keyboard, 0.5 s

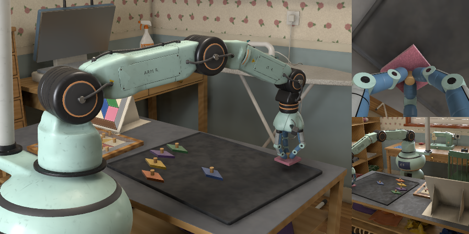R 352 577 1417, 4 100 3, -86 2 51, 8, tips 0 -13 146, 10 6 146, -10 6 145. Base. Camera 1413, -1 30 95, 100 2 0

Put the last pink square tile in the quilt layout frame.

> a129 r15 w22 q2 x8
